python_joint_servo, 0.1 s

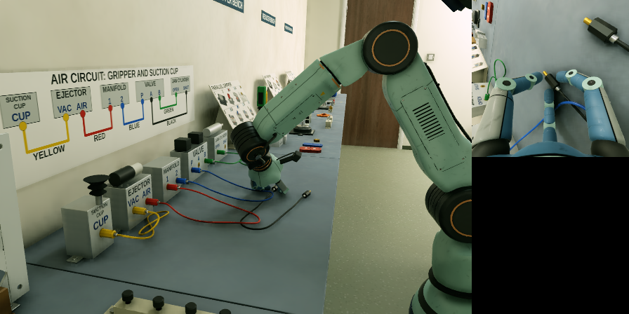R joints -5 9 109 128 -72 132, 421 -149 18, -11 -75 -66, 9 65 -75, 27, tips 0 -23 147, 20 8 146, -19 8 146. Torso joints 21. Base. Camera 234 850 371, 28 -92 -26, -96 -29 0
arm.servo_j([-0.089, 0.165, 1.909, 2.235, -1.254, 2.296])
arm.gripper.move(0.027)
arm.move_thumb(0.000, -0.023, 0.147)
arm.move_index(0.020, 0.008, 0.146)
arm.move_middle(-0.019, 0.008, 0.146)
torso.move(0.021)
base.move(0.000, 0.000, 0.000)

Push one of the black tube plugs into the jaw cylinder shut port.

arm.servo_j([-0.087, 0.171, 1.910, 2.233, -1.248, 2.298])
arm.gripper.move(0.021)
arm.move_thumb(0.000, -0.018, 0.147)
arm.move_index(0.016, 0.009, 0.147)
arm.move_middle(-0.015, 0.009, 0.147)
